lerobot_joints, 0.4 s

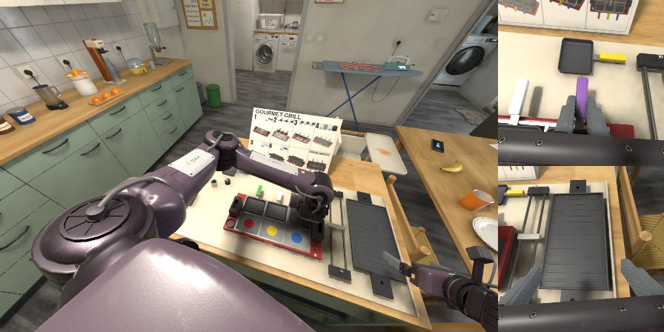R joints 3 61 -9 123 -57 -30 -98, 493 -236 145, 58 27 -77, 42 -91 0, 110. L joints 73 22 -97 93 -77 -57 -1, 549 95 72, 61 21 -76, 34 -94 0, 15. Torso joints 813. Base. Head 37 46. Camera 120 47 665, 55 42 -72, 60 -80 0
{"right_j1.pos": 2.7, "right_j2.pos": 60.6, "right_j3.pos": -8.6, "right_j4.pos": 123.5, "right_j5.pos": -57.1, "right_j6.pos": -29.7, "right_j7.pos": -98.1, "right_grip.pos": 100, "left_j1.pos": 73.0, "left_j2.pos": 22.4, "left_j3.pos": -96.6, "left_j4.pos": 93.5, "left_j5.pos": -77.1, "left_j6.pos": -56.8, "left_j7.pos": -0.5, "left_grip.pos": 14, "t1.pos": 813.4, "forward.pos": 0.0, "left.pos": 0.0, "turn_left.pos": 0.0, "pan.pos": 36.9, "tilt.pos": 46.1}

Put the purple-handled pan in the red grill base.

{"right_j1.pos": 2.7, "right_j2.pos": 60.6, "right_j3.pos": -8.6, "right_j4.pos": 123.5, "right_j5.pos": -57.1, "right_j6.pos": -29.7, "right_j7.pos": -98.1, "right_grip.pos": 100, "left_j1.pos": 73.1, "left_j2.pos": 22.5, "left_j3.pos": -96.6, "left_j4.pos": 93.3, "left_j5.pos": -76.7, "left_j6.pos": -56.6, "left_j7.pos": -1.0, "left_grip.pos": 0, "t1.pos": 813.4, "forward.pos": 0.0, "left.pos": -0.3, "turn_left.pos": 0.0, "pan.pos": 36.9, "tilt.pos": 46.1}
